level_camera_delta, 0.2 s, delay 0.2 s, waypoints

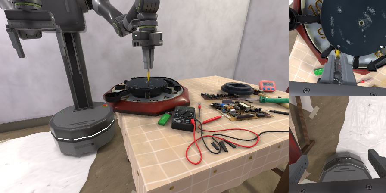R -347 12 465, 0 100 0, -95 0 -32, 110. L 12 75 521, -1 100 0, 76 0 65, 10. Camera 795, -1 36 93, 100 3 0

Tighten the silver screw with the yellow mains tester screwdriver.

R500500500500500500500 L500502501500499500491
